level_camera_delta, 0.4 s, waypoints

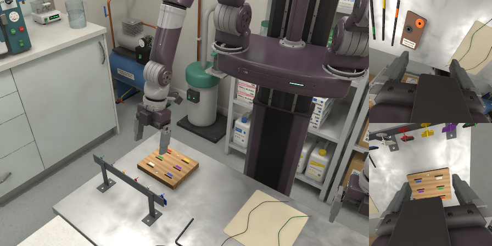R -105 642 779, -14 98 -16, -78 -1 62, 94. L 398 636 478, 0 100 0, -88 0 47, 94. Base. Camera 781, 0 59 81, 100 0 0

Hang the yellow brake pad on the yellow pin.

R511487510500500500500 L500500500500500500500 B500500500
